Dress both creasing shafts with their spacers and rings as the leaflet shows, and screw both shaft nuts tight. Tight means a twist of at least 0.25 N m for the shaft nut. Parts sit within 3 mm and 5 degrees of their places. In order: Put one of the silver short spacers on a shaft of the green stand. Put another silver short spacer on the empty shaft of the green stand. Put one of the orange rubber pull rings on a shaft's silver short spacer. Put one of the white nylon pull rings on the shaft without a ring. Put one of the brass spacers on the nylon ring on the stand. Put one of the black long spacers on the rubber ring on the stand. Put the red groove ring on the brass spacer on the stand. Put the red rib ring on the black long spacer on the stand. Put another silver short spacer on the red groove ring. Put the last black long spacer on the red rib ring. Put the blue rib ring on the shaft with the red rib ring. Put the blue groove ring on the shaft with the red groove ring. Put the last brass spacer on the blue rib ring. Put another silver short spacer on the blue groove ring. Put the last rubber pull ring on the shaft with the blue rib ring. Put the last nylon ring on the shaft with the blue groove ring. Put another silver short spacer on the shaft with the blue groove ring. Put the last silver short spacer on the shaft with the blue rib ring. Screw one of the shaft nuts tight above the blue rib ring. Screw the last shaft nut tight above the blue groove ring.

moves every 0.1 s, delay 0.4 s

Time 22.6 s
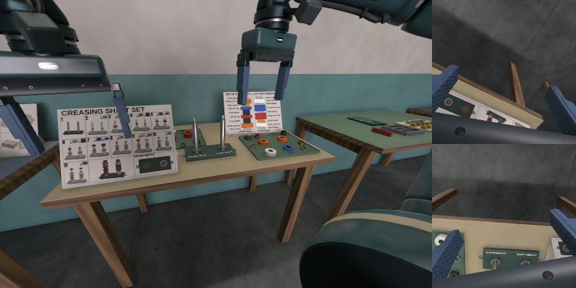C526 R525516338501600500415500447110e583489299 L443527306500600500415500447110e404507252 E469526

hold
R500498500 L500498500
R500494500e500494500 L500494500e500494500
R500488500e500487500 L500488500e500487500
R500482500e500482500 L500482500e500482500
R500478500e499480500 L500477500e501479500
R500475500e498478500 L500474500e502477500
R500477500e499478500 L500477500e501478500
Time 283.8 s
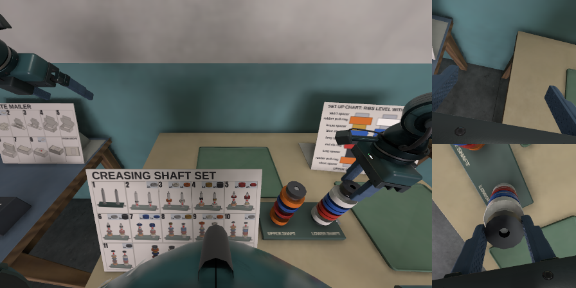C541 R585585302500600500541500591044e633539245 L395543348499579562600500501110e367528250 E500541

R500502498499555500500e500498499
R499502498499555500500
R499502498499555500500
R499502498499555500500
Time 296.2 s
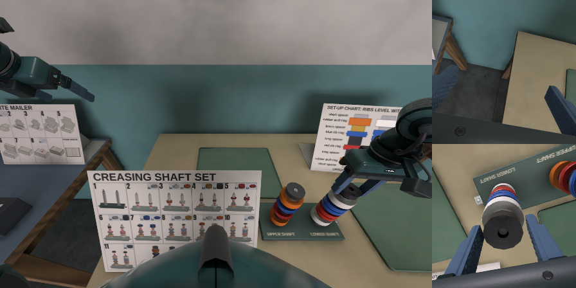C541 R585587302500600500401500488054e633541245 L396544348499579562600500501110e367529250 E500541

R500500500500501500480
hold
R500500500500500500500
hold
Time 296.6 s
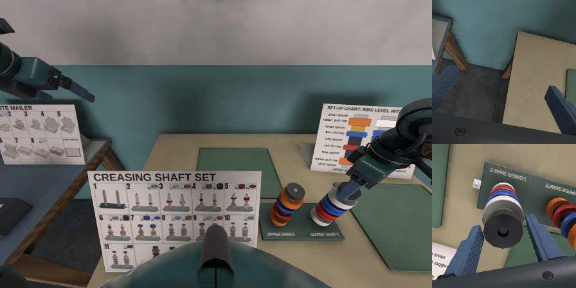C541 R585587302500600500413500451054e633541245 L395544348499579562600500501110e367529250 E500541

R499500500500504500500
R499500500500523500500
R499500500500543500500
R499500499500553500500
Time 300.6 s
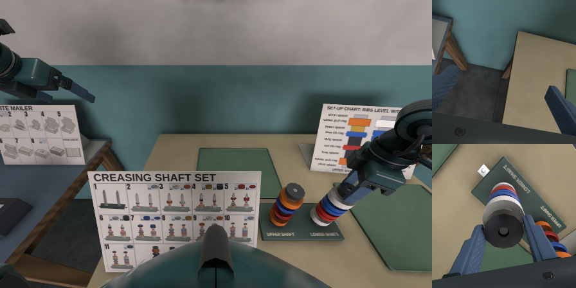C541 R585588302500600500449500414054e633541245 L395545348499579562600500501110e367529250 E500541

R500500500500456500500
R500500500500447500500
R500500500500446500500
R500500500500445500500
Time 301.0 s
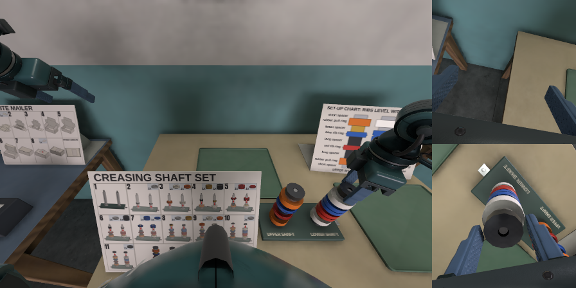C541 R585588302500600500462500408054e633541245 L395545348499579562600500501110e367529250 E500541

R500500500500445500500
R500500500500445500500
R500500500500445501500
R500500500500445501500
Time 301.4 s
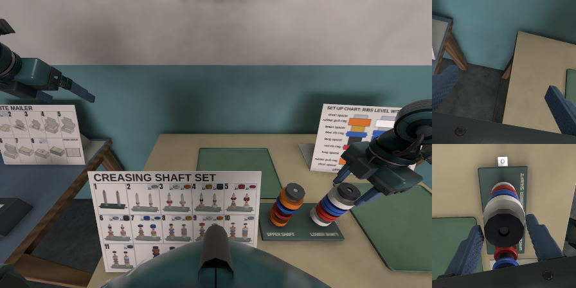C541 R585588302500600500540500408054e633541245 L395545348499579562600500501110e367529250 E500541

R500500500501446500500
R500500500501445500500
R500500500500445500500
R500500500500445500500
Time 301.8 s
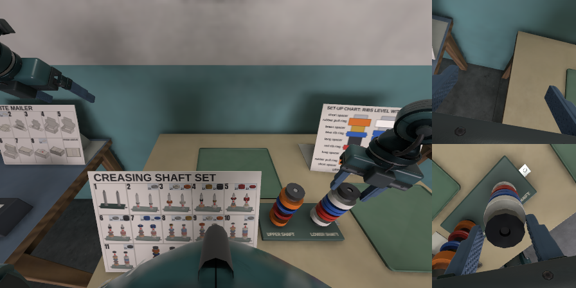C541 R585588302500600500595500468054e633542245 L395545348499579562600500501110e367529250 E500541

R500500500500445500500
R500500500500446500500
R500500500500445500500
R500500500500445500500
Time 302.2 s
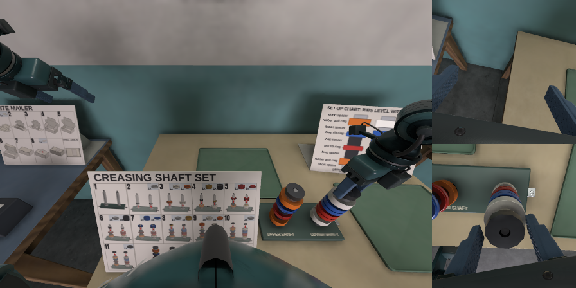C541 R585588302500600500588500548054e633542245 L395545348499579562600500501110e367529250 E500541

R500500500500445500500
R500500500500445500500
R501500500500446500500
R500500500500446500500
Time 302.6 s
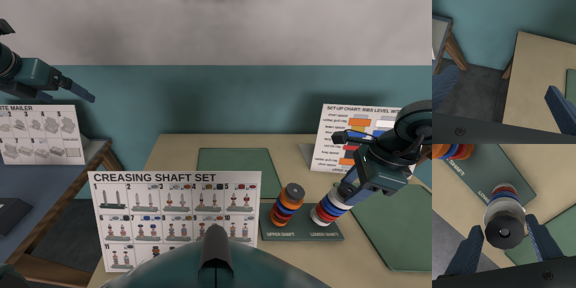C541 R585588302500600500525500597054e633542245 L395545348499579562600500501110e367529250 E500541

R500500500500445500500
R500500500500444500500
R500500500500445500500
R500500500500445500500
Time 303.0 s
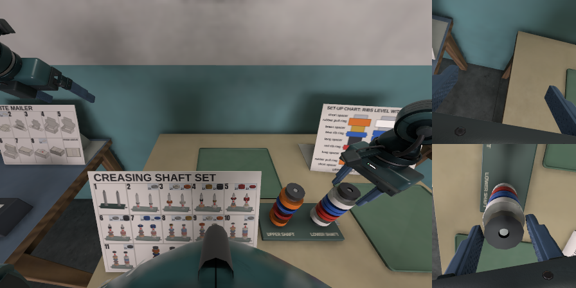C541 R585588302500600500447500584054e633542245 L395545348499579562600500501110e367529250 E500541

R500500500500445500500
R500500500500445500500
R500500500500450500500e500496500 Le501500500
R500500500500468500500
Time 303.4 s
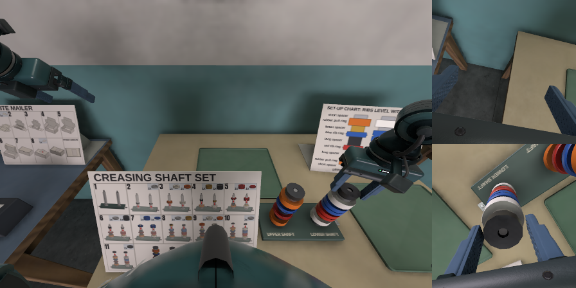C541 R585588302500600500402500517054e633542245 L395545348499579562600500501110e367529250 E500541

hold
hold
R500500500500500500480
hold
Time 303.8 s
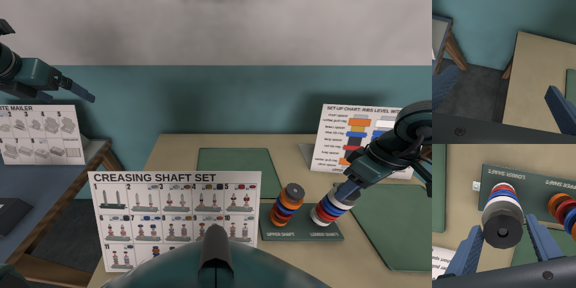C541 R585588302500600500413500452054e633541245 L395545348499579562600500501110e367529250 E500541

hold
hold
R499500499500504500500
R499500499500523500500
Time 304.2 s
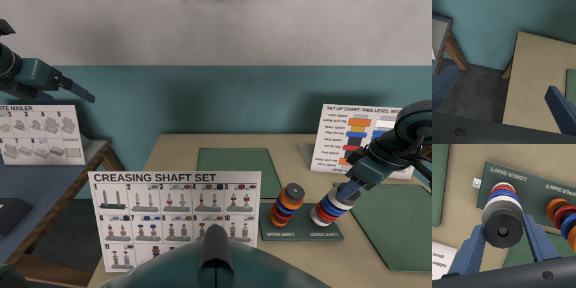C541 R585588302500600500413500450044e633541245 L395545348499579562600500501110e367529250 E500541

R499500499500543500500
R499500499500553500500
R499500499500555500500
R499500499500555500500
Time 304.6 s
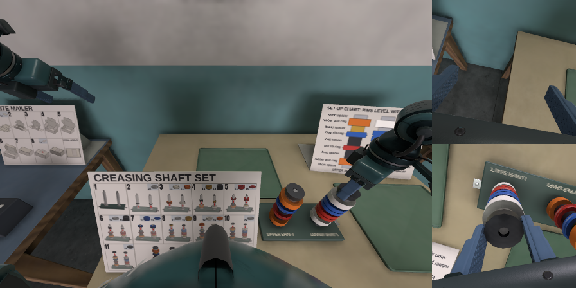C541 R585588302500600500407500463044e633541245 L395545348499579561600500501110e367529250 E500541

R499500499500556500500
R499500499500556500500
R499500499500556500500
R499500499500555500500
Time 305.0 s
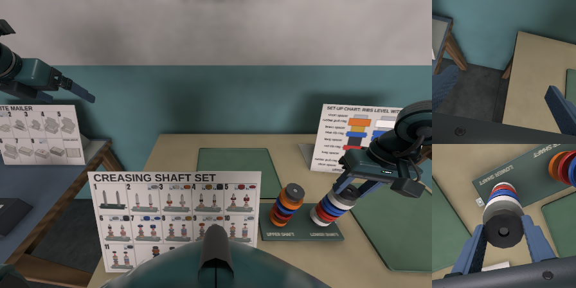C541 R585588302500600500409500540044e633541245 L395545348499579561600500501110e367529250 E500541

R499500499500556500500
R498500500500556500500
R498500500500555500500
R498500500500555500500
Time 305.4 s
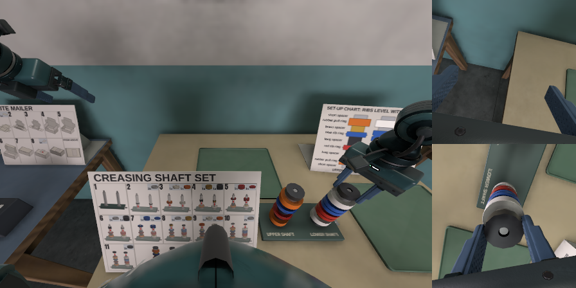C541 R585588302500600500468500595044e633542245 L395545348499579561600500501110e367529250 E500541

R499500500500555500500
R499500500500556500500
R499500500500556500500
R499500500500555500500
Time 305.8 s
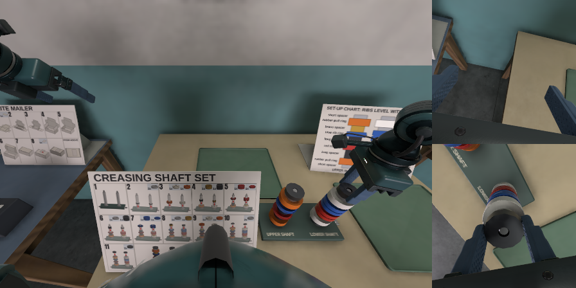C541 R585588302500600500547500588044e633542245 L395545348499579562600500501110e367529250 E500541

R499500500500555500500
R499500500500555500500
R499500500500555500500
R499500500500555500500
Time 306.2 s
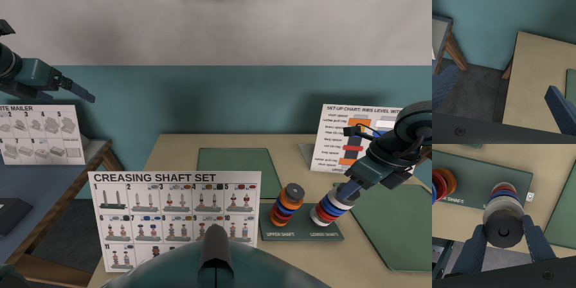C541 R585588302500600500597500525044e633542245 L395545348499579562600500501110e367529250 E500541

R499500500500555500500
R499500500500555500500
R499500500500555500500
R500500500500555500500
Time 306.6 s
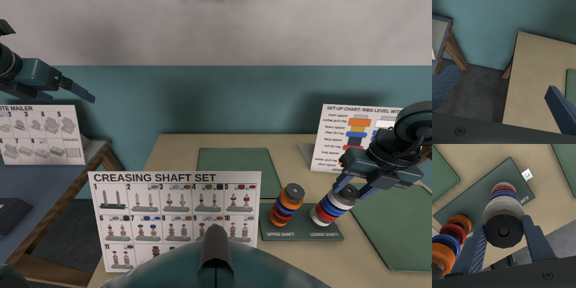C541 R585588302500600500584500446044e633542245 L395545348499579562600500501110e367529250 E500541

R500500500500555500500
R500500500500555500500
R500500500500551500500
R500500500500532500500
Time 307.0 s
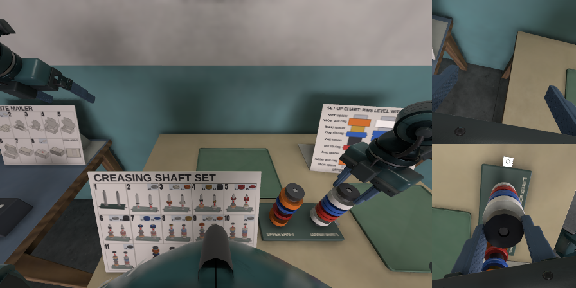C541 R585589302500600500517500401044e633542245 L395545348499579562600500501110e367529250 E500541

hold
R499500499500502500500
hold
hold
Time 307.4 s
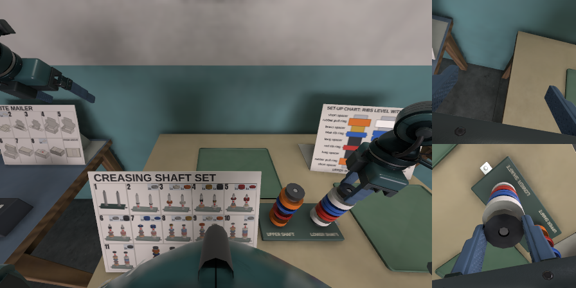C541 R585589302500600500451500413044e633542245 L395545348499579562600500501110e367529250 E500541

R500500499500500500514
R500500499500500500510
R500500500
hold
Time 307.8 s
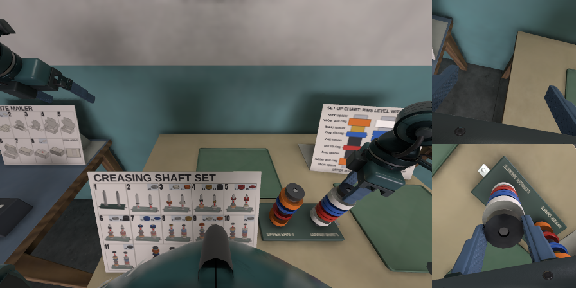C541 R585589302500600500449500414044e633542245 L395545348499579561600500501110e367529250 E500541

R500500501500496500500
R500500500500477500500
R500500500500456500500
R500500500500447500500
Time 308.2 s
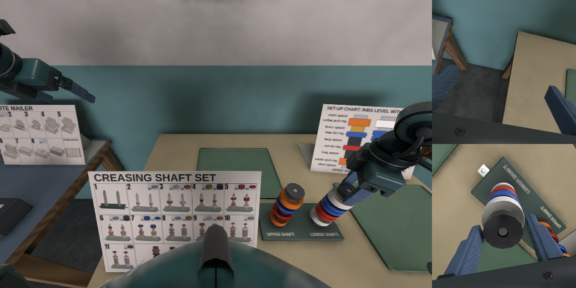C541 R585589302500600500449500414054e633542245 L395545348499579562600500501110e367529250 E500541

R500500500500446500500
R500500500500446500500
R500500500500445500500
R500500500500445500500
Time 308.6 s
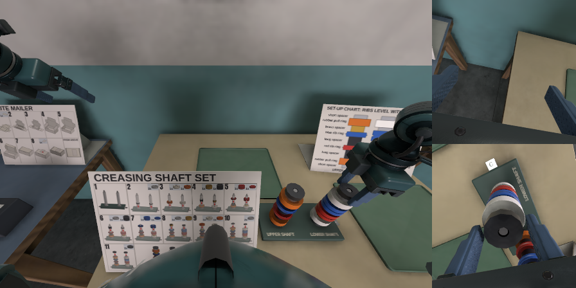C541 R585589302500600500501500400054e633542245 L395545348499579562600500501110e367529250 E500541

R500500500500445500500
R500500500500445500500
R500500500500446500500
R500500500500446500500
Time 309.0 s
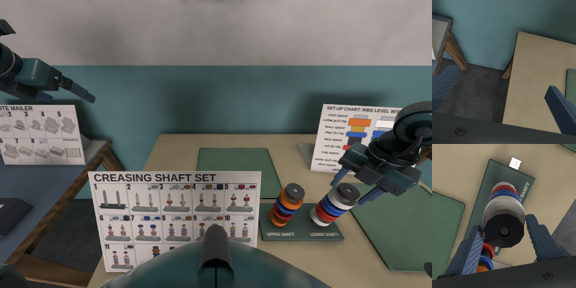C541 R585589302500600500574500433054e633543245 L395545348499579562600500501110e367529250 E500541

R500500500500446500500
R500500500500445501500
R500500500500445501500
R500500500501446500500
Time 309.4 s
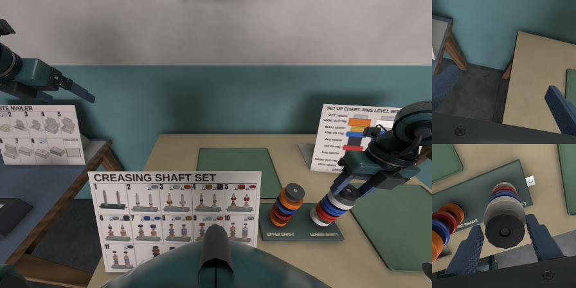C541 R585589302500600500600500508054e633543245 L395545348499579562600500501110e367529250 E500541

R500500500501446500500
R500500500500446500500
R500500500500445500500
R500500500500445500500
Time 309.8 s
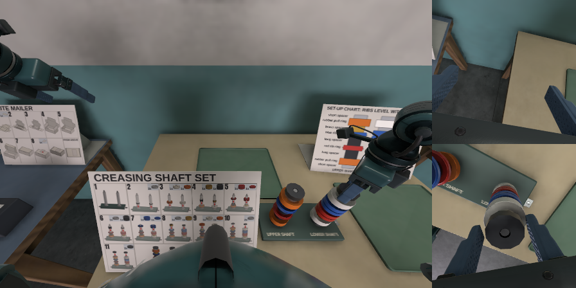C541 R585589302500600500562500579054e633543245 L395545348499579562600500501110e367529250 E500541

R500500500500445500500
R500500500500445500500
R500500500500446500500
R500500500500446500500
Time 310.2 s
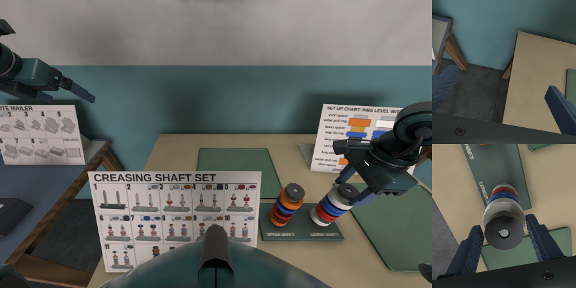C541 R585589302500600500485500599054e633543245 L395545348499579562600500501110e367529250 E500541

R500500500500445500500
R500500500500445500500
R500500500500445500500
R500500500500445500500
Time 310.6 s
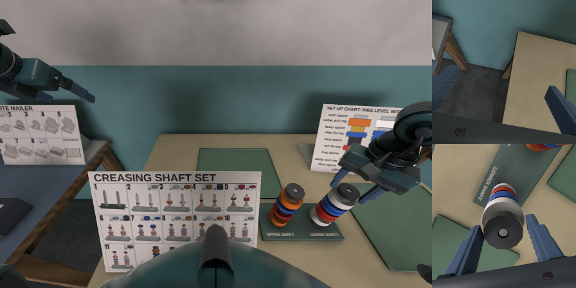C541 R585589302500600500418500557054e633543245 L395545348499579562600500501110e367529250 E500541

R500500500500449500500
R500500500500468500500
R500500500500488500500
hold
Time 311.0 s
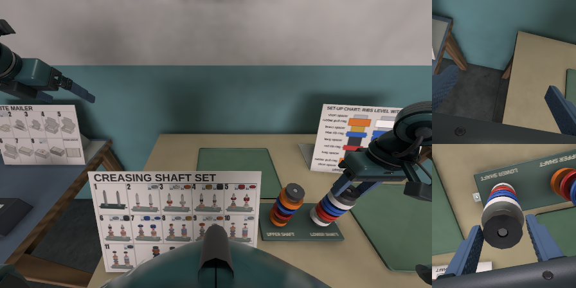C541 R585589302500600500403500478054e633543245 L395545348499579562600500501110e367529250 E500541

R500500500500500500480
hold
hold
hold
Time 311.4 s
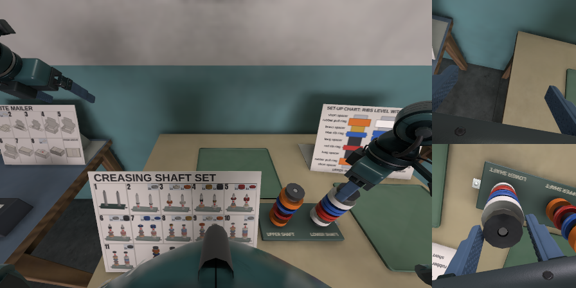C541 R585589302500600500413500451054e633543245 L395545348499579562600500501110e367529250 E500541

R499500499500504500500
R500500499500522500500e501497499
R499500499500541500500
R499500499500550500500
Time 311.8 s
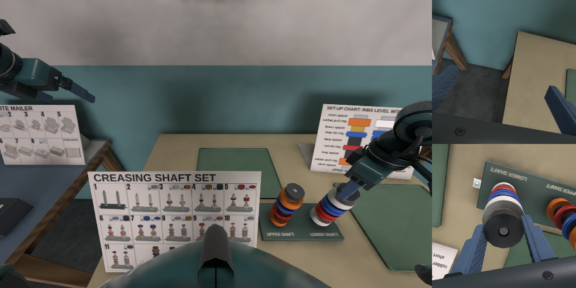C541 R585589302500600500413500451044e633543245 L395545348499579562600500501110e367529250 E500541

R499500499500552500500
R499500499500552500500
R499500499500552500500
R499500499500551500500
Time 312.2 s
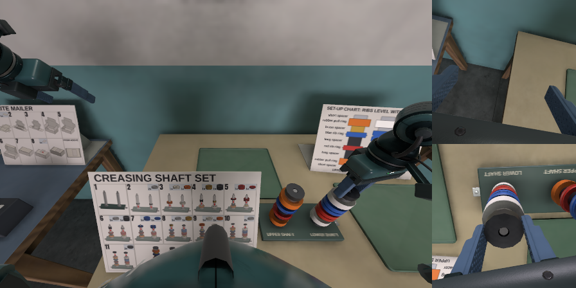C541 R585589302500600500400500499044e633543245 L395545348499579562600500501110e367529250 E500541

R499500499500552500500
R498500499499552500500
R498500499499552500500
R498500499499552500500
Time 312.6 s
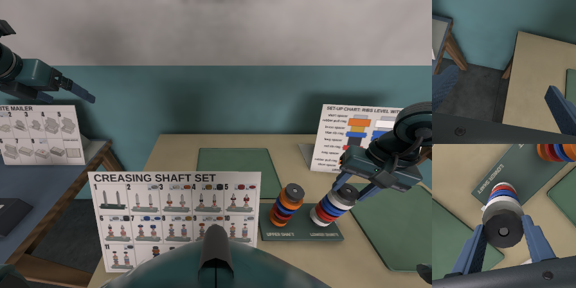C541 R585589302500600500427500568044e633543245 L395545348499579561600500501110e367529250 E500541

R498500499499552500500
R498500500500551500500
R498500500500551500500
R498500500500552500500
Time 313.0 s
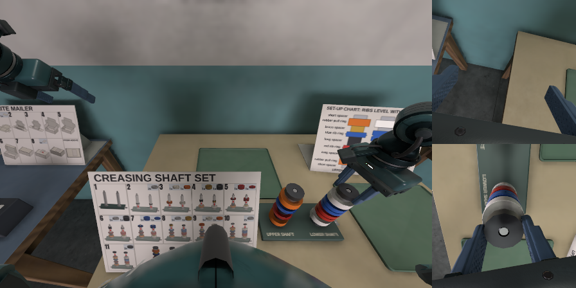C541 R585589302500600500496500600044e633543245 L395545348499579562600500501110e367529250 E500541

R498500500500552500500
R498500500500552500500
R498500500500552501500
R499500500500552501500
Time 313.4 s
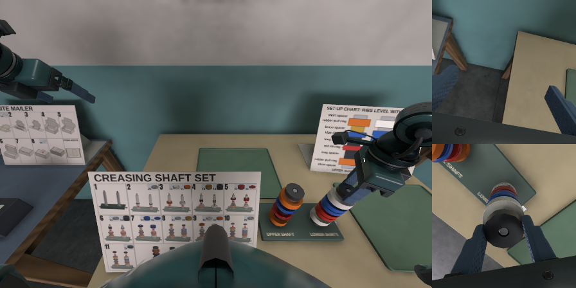C541 R585589302500600500566499575044e633543245 L395545348499579562600500501110e367529250 E500541

R499500501500552500500e500497500 Le501500500
R499500501500551500500
R499500501500552500500
R499500501500552500500
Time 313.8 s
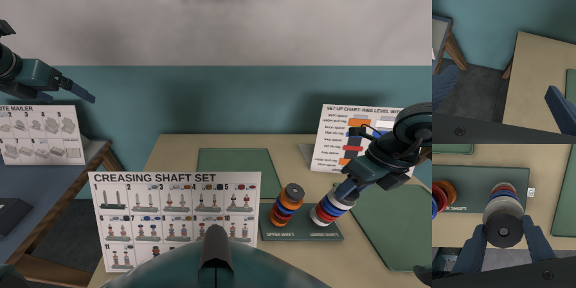C541 R585589302500600500600500508044e633543245 L395545348499579562600500501110e367529250 E500541

R499500500500552500500
R500500500500552500500
R500500500500550500500
R501500501500534500500
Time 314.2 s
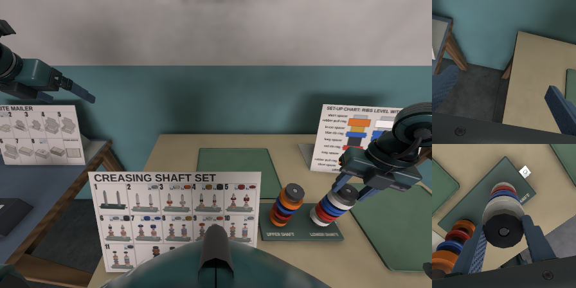C541 R585589302500600500578500437044e633543245 L395545348499579562600500501110e367529250 E500541

hold
R500500500500503500500
hold
hold
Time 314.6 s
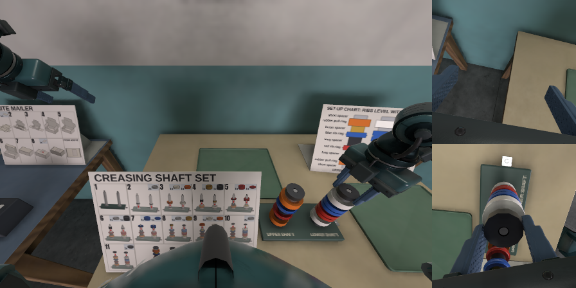C541 R585589302500600500525500403045e633543245 L395545348499579562600500501110e367529250 E500541

R500500500500512500500
R500500500500521500500
R500500500500516500500
hold
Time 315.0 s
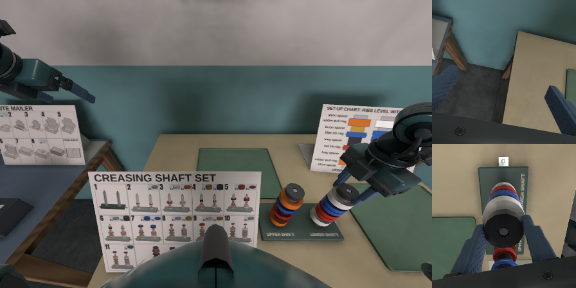C541 R585589302500600500522500403044e633543245 L395545348499579562600500501110e367529250 E500541

hold
hold
hold
R500500500500503500515
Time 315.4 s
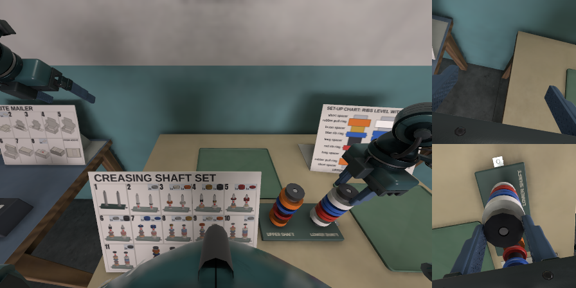C541 R585589302500600500504500400045e633543245 L395545348499579562600500501110e367529250 E500541

R500500500500503500513
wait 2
R500493500500500500500
R500480500
R500467499500502500532
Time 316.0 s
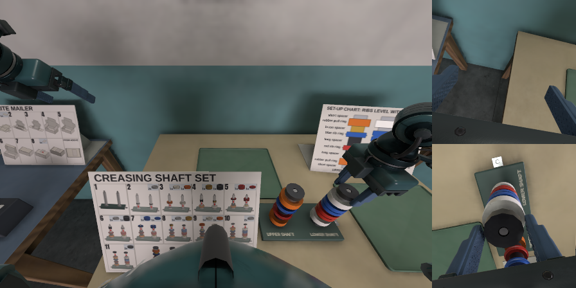C541 R585589302500600500502500400057e633543245 L395545348499579562600500501110e367529250 E500541

R500459497500505501500
R499460491500509501500
R498468481499513502500
R497481470499510501500
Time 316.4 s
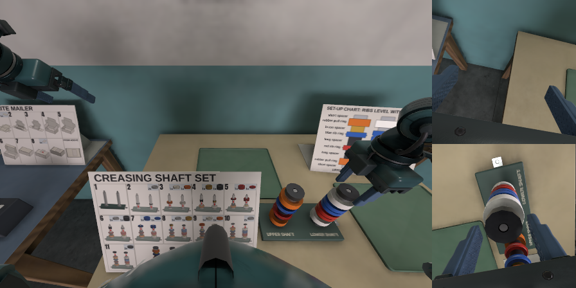C541 R585583302500600500501500400057e633543246 L395545348499579562600500501110e367529250 E500541

R495494462500501500500
R494494462500494500500e501486467
R494482468499489499500
R496479477500489499500
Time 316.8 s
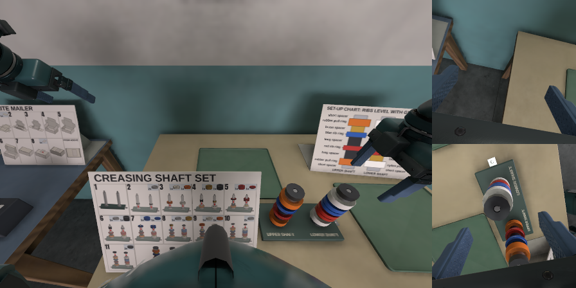C541 R584568296498600500486500401089e634539242 L395545348499579561600500501110e367529250 E500541

R497488483500492500500
R498496489499496500500
R498500495
hold
